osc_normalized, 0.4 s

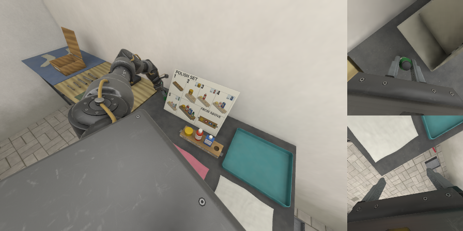R 383 -331 200, 0 0 -100, 100 0 0, 110. L 503 694 67, 34 -23 -91, -55 -83 1, 29. Base. Camera 97 60 709, 39 49 -78, 79 -62 0

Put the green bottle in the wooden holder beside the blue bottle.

[0.000, 0.000, 0.000, 0.000, 0.000, 0.000, -1.00, -0.012, 0.001, 0.311, 0.023, 0.004, 0.042, 0.58, 0.000, 0.000, 0.000]
